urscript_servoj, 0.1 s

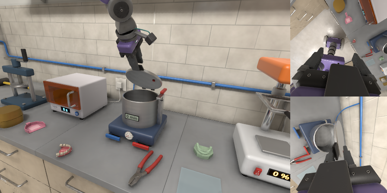R joints -27 21 -89 110 -131 -21 40, 365 -577 329, 43 -42 -80, 56 -56 60, 30. L joints -49 39 -16 53 -6 101 35, 424 -64 509, 0 0 -100, 0 -100 0, 94. Torso joints 372. Camera -205 -372 424, 86 -37 -36, -38 -92 5
servoj([-0.4776, 0.3704, -1.5450, 1.9187, -2.2837, -0.3613, 0.7065]) # right
rq_move(173) # right
servoj([-0.8549, 0.6800, -0.2763, 0.9312, -0.1129, 1.7550, 0.6107]) # left
rq_move(0) # left
set_torso([0.372])

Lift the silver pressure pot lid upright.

servoj([-0.3855, 0.4425, -1.5221, 1.7298, -2.3244, -0.4987, 0.8125]) # right
rq_move(174) # right
servoj([-0.8541, 0.6809, -0.2762, 0.9276, -0.1124, 1.7575, 0.6100]) # left
